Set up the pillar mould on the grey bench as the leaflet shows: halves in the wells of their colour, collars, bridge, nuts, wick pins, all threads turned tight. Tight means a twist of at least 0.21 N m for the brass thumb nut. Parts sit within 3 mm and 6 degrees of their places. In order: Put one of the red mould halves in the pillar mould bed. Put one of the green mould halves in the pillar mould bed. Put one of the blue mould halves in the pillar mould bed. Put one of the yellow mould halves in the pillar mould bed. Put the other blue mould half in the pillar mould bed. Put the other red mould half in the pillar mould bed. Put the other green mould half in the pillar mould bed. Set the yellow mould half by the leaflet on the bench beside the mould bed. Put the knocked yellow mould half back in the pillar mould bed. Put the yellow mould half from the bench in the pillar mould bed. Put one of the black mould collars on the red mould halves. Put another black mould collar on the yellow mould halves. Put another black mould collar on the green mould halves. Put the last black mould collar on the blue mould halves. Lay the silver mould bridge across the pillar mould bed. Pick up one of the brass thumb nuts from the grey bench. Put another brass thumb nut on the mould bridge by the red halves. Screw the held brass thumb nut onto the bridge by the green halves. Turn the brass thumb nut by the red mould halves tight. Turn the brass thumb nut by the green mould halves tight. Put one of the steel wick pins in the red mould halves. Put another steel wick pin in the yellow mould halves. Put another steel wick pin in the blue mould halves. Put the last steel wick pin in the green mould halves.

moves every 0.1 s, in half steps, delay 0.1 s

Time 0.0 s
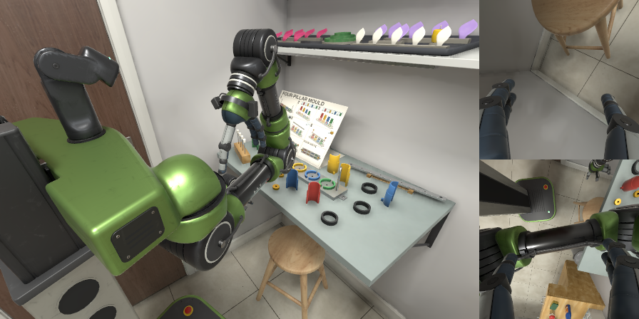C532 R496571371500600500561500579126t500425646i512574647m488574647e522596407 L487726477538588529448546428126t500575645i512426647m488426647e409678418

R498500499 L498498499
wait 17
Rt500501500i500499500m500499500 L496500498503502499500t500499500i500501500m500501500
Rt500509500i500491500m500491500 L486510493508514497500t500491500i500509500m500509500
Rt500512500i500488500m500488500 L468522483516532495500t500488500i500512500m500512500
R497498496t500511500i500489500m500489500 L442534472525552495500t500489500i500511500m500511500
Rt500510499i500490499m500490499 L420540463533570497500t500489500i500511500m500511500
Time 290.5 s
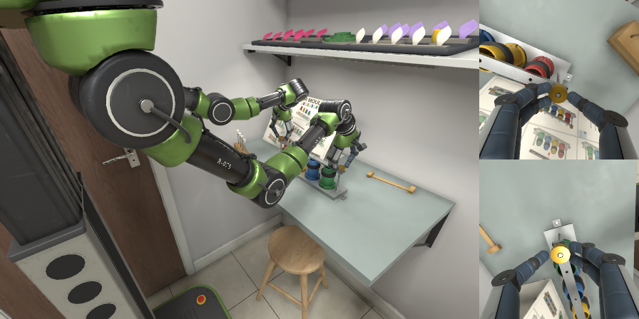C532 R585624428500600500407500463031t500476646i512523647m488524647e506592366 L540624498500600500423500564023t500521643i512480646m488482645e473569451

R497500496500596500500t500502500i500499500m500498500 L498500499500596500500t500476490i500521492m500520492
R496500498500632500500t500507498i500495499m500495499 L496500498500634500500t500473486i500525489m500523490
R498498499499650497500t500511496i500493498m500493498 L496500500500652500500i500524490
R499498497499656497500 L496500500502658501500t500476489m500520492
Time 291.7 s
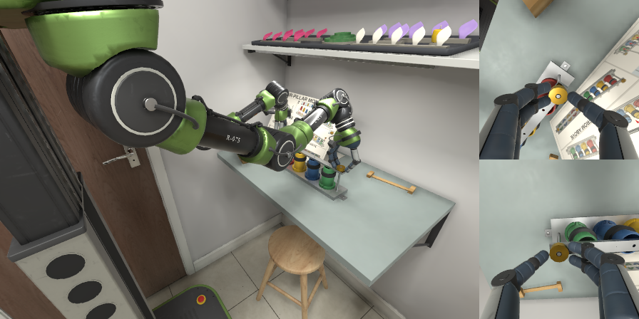C532 R584624429499600501427499568032t500474646i512523647m488523646e511578379 L540624498500600498527502596024t500521643i512479646m488481646e459589446

R498496495499342497500t500505500i500496500m500496501 L500496500503342499500t500505503i500502501m500498501
R499500497499342497500t500506498i500496499m500497499 L500498500502340501500t500494499i500508498m500509498
R501500498502358496500t500514495i500489497m500491497 L497498501504356502500t500481493i500518494m500518494
R501502498502438496500t500503499i500499499m500498499 L496498500504438502500t500469485i500525489m500526489
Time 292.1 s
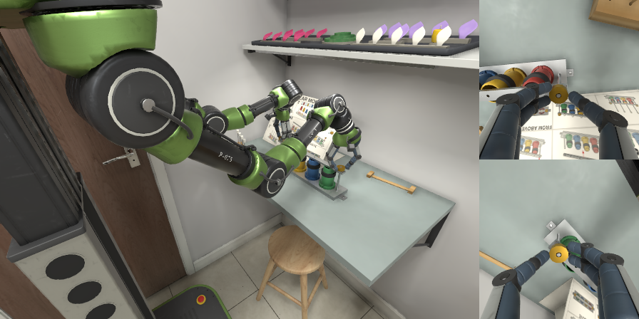C532 R584624428499600499401499490024t500479645i512520646m488520646e506590369 L540624498501600499445502583021t500521644i512483645m488482646e470575449

R499500497502532496500t500511497i500492498m500492498 L496498500504532502500t500473487i500521491m500523490
R497500496501606498500t500519492i500485495m500485495 L497498501500606500500t500475488
R496500498500642500500t500521491i500483494m500482494 L497498501500642500500t500480492i500516494m500519493
R496498498498656499500t500522490i500484494 L497498501502654501500t500484494i500513495m500516494
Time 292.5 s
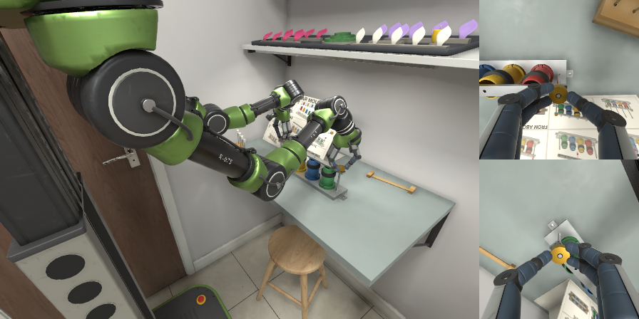C532 R585624428499600501402499522019t500481644i512517645m488517645e507587372 L540624498500600498474502597019t500519643i512484645m488483646e466581447

R498498499499660497500t500517493i500488496m500488496 L497498501503658499500t500489497i500509497m500511497
R498498499496660498500t500506498i500496499m500496499 L498496499503660499500t500496499i500503499m500504499
R497496496496644498500t500499500i500501500m500501500 L500496500504644497500t500500499i500499500m500499500
R499494497496564498500t500498500i500502500m500503500 L499494502504562497500t500501499i500498500m500498500
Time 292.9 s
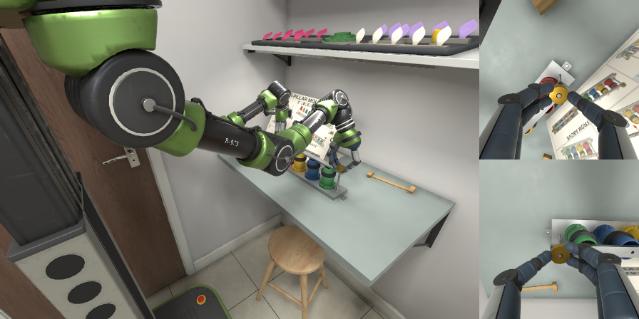C532 R584624428499600502453498588020t500480644i512517645m488517645e515572381 L540624498499600499556502583022t500522644i512484646m488482646e456591446

R499492497496470498500t500498500i500503500m500504500 L499494502502468496500i500497500m500497500
R499494497498396499500 L498494499501394498500
R497494496498360499500t500499500 L496496498501358498500
R498496495498346499500 L497496496503344499500t500498500
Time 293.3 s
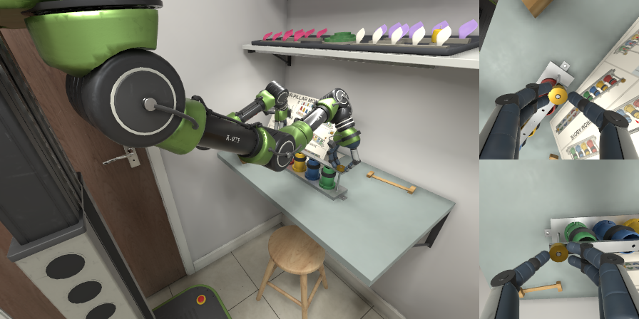C532 R585624428499600501427499569027t500477644i512520645m488521645e511579379 L540624498500600498527502596025t500522643i512481646m488479646e459588446

R497496496499342497500t500497501i500499501m500499501 L498496499503340499500t500501502i500500501m500502500
R499498497499342497500t500502500i500499500m500500501 L498498499502340501500t500500501i500502500m500503499
R501500498502358496500t500513496i500491498m500491498 L496498500504356502500t500487496i500512496m500513496
R502502496502438496500t500502501i500499501m500498501 L495498502503438504500t500473488i500523491m500523491
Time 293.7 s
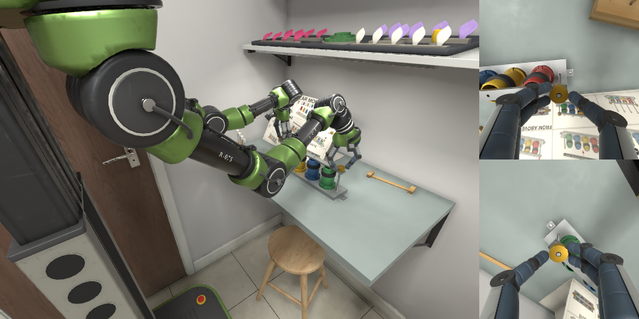C532 R584624428499600500400499499027t500476645i512520646m488521646e507588372 L540624498501600498453502588024t500522644i512481646m488481646e467579448

R499502497502532496500t500507498i500494499m500494499 L496498503504532502500t500471485i500525489m500523490
R497500496501606498500t500517493i500483494m500487495 L497498501500606500500t500475488i500523491m500520492
R497500496500642500500t500525487i500477490m500479491 L497498501500642500500t500481492i500518493m500515494
R498500499498656499500t500522490i500482493m500483493 L497498501502654501500t500485495i500515495m500513496
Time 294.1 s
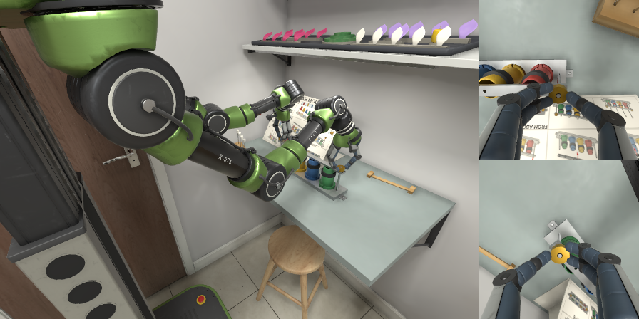C532 R585624428499600501402499522020t500480644i512517646m488517645e507587372 L540624498500600498474502597018t500518643i512483646m488484645e466581447

R499498497499660497500t500517493i500486495m500487495 L497498501503658499500t500488496i500512496m500510497
R496496498497662496500t500505499i500495499m500495499 L498498499503660499500t500496499i500504499m500504499
R497494496496646498500t500498500i500501500m500501500 L498496499504644497500t500500499i500499500m500499500
R499492497496564498500t500497500i500503500m500503500 L497494501502562496500t500501499i500498500m500498500
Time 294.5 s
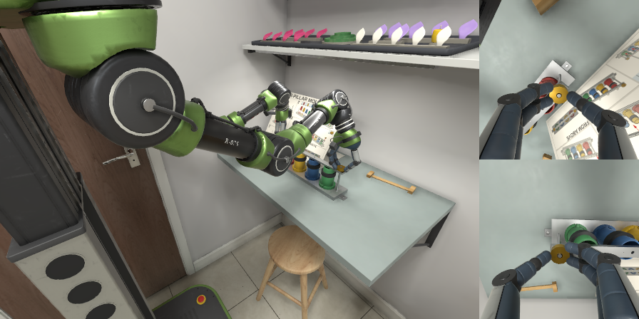C532 R584624428500600502453498588022t500479644i512517646m488518646e515572381 L540624497499600499556502583021t500521644i512483646m488484645e456591446

R500492496496468498500t500498500i500504500m500504500 L497494501502468496500t500501499i500497500m500497500
R497494496498394499500t500499500i500502500 L497494501501394498500
R496494495498360499500i500501500 L496494498501358498500
R498496495498348499500i500501500 L498494499503346499500m500501499
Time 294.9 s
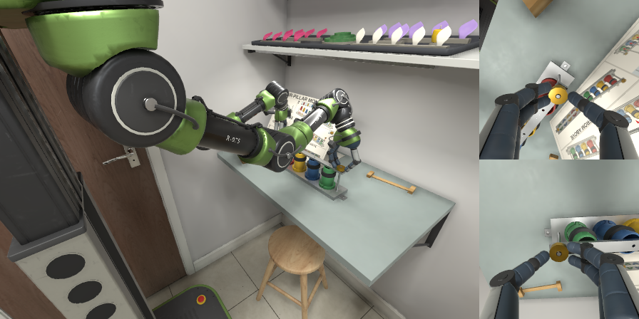C532 R584624429499600501427499568027t500477644i512520646m488521646e511579378 L540624498500600498527502596025t500522643i512480646m488480646e459589446

R500496496499342497500t500497502i500503501m500502501 L498496499503342499500t500502503i500497501m500497501
R499500497499340497500t500499502 L497498501502340501500m500497501
R501500498500348496500 L497500501503348504500t500502502
R501500498500390496500t500501500i500501500 L495498502503388504500
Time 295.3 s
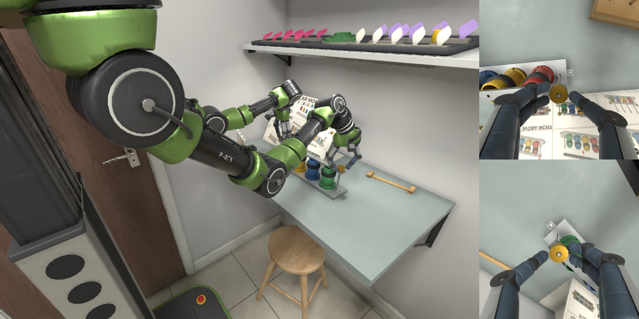C532 R584624428499600500401499489031t500475646i512523647m488523646e506590369 L540624498501600498444502583030t500524646i512477647m488477647e470575449

R501498498502438496500 L493496501503436504500i500499500
hold
hold
hold
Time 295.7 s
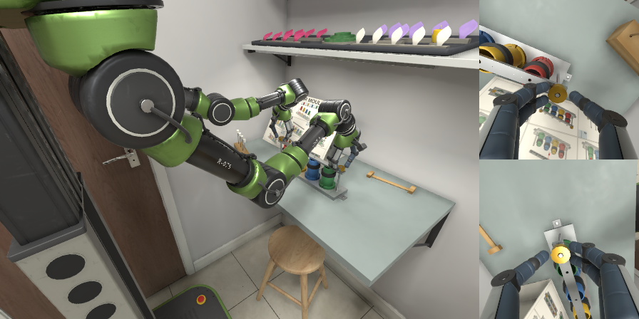C532 R585624428500600500407500463030t500476645i512523647m488523647e505592367 L540624498500600500423500564030t500524645i512477647m488477647e473569451

hold
R498500499500548500500t500504500i500496500m500496500 L501500498500548500500t500496500i500505500m500504500
R497502496500598500500t500504499i500497499m500497499 L501502498500598500500t500496499i500504499m500503499
R496500498500636500500t500515495i500489497m500489497 L499502497500638500500t500485495i500512496m500512497
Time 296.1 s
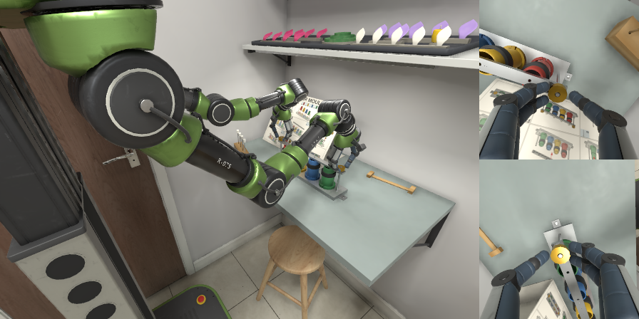C532 R585624428499600500402499481026t500478645i512521647m488521646e506591368 L540624498500600499437501578026t500522645i512479647m488479647e471573450

R497498496501652498500t500503499i500497499m500497499 L496498500501652498500t500497499i500503499m500503499
R498496499499658497500t500511496i500492498m500492498 L497496501503658499500t500487496i500509498m500509498
R499496497499660497500t500511496i500492498m500493498 L498496499503658499500t500488496i500509498
R499494497496660498500t500504498i500497499m500498499 L498496499503660499500t500496499i500503499m500503499
